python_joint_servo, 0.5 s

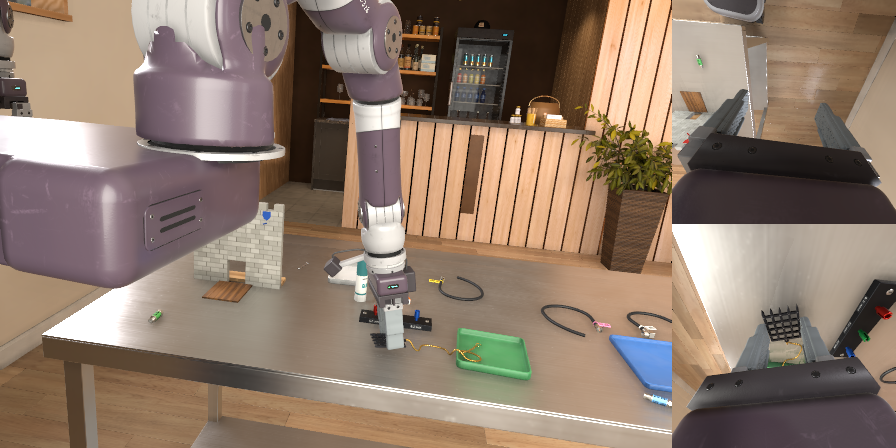R joints 14 55 49 59 -37 14 89, 451 -316 35, 6 -16 -99, 92 40 -1, 45. L joints 35 23 16 110 0 30 -35, 354 395 293, 0 0 -100, 0 100 0, 94. Torso joints 913. Camera -355 -421 439, 93 25 -26, 28 -96 7
right.servo_j([0.240, 0.954, 0.862, 1.034, -0.643, 0.237, 1.546])
right.gripper.move(0.045)
left.servo_j([0.613, 0.402, 0.283, 1.925, -0.002, 0.530, -0.612])
left.gripper.move(0.094)
torso.move(0.913)

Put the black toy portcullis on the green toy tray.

right.servo_j([0.382, 0.907, 0.490, 1.363, -0.333, 0.247, 0.780])
right.gripper.move(0.043)
